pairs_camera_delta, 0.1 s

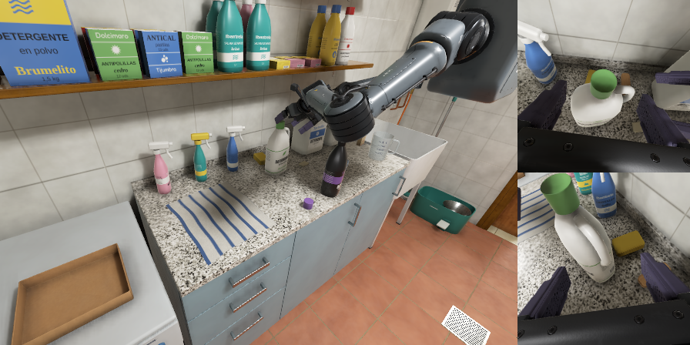R 201 -234 1195, -78 60 15, -25 -53 81, 94. L 129 -248 1063, -42 18 89, 86 -24 45, 94. Base. Camera 1513, 5 -85 -53

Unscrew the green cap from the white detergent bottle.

R: position x=-4 y=+3 z=+1 rotation rx=+0.0 ry=-0.4 rz=-0.3 grip=-40 | L: position x=-2 y=+2 z=+5 grip=-30
